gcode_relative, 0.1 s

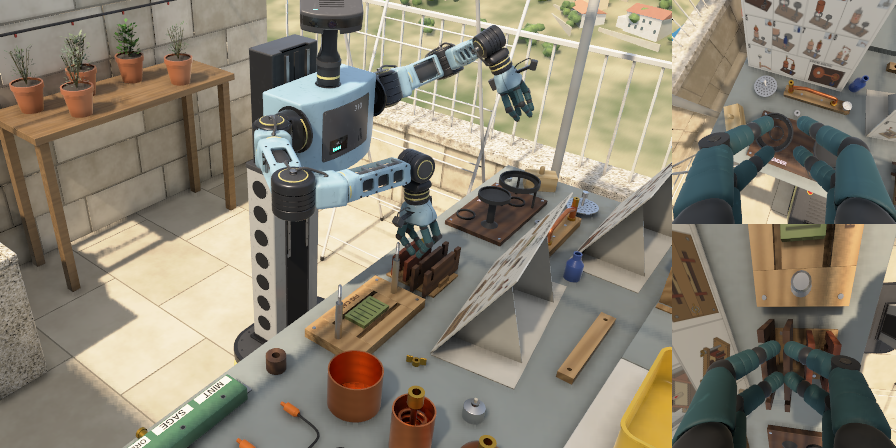R 441 -117 120, 14 3 -99, -99 2 -14, 3, tips 19 -11 128, 19 8 127, -19 7 127, -19 -7 127. L 440 387 323, 51 21 -83, 31 -95 -5, 23, tips 19 21 131, 19 -18 130, -19 -18 130, -19 18 130. Base. Camera 1090 -1294 1008, -52 67 -53, 78 62 3

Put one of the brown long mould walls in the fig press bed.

T1 G91 G1 X0.7 Y11.8 Z-5.4 A-0.7 B1.2 C0.1 S0.0
T1 M100 (thumb) 0.0 -11.5 5.9
T1 M100 (index) 0.0 17.1 10.2
T1 M100 (middle) 0.0 16.9 9.8
T1 M100 (ring) 0.0 -16.9 9.8
T2 G91 G1 X0.0 Y0.7 Z-0.2 A0.0 B0.0 C0.0 S27.8
